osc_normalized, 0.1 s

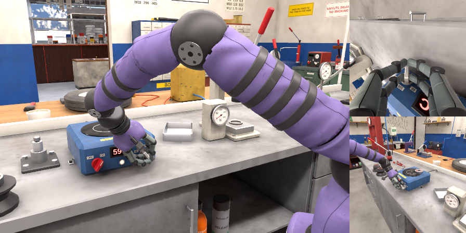R 568 -210 48, -24 -59 -78, 57 57 -60, 0, tips 18 -7 146, 18 6 146, -18 9 147, -18 -13 148. Camera 259 547 391, 27 -93 -26, -96 -28 0

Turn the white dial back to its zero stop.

[0.003, 0.003, -0.005, -0.079, 0.079, 0.005, 1.00, 0.000, 0.009, 0.005, 0.000, 0.000, 0.000, 0.000, 0.000, 0.000, 0.000, 0.000, 0.000]
